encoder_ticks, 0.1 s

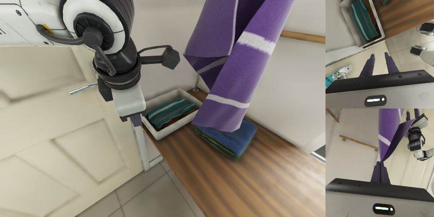R joints 151 61 -79 108 -62 66 18, 367 -132 608, 70 66 -28, -71 69 -13, 2. L joints 115 27 -89 118 -84 95 20, 410 80 210, 34 6 -94, -88 -33 -33, 38. Torso joints 273. Base. Head 0 42. Camera 157 0 468, 74 0 -67, 0 -100 0
3769,2745,1146,3272,1344,2802,2253,2,3362,2357,1040,3386,1096,3124,2275,38,273,0,0,2048,2048,2527

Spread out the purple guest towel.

3771,2745,1147,3273,1343,2802,2256,0,3363,2357,1041,3388,1096,3124,2277,38,273,-40,0,2048,2047,2526
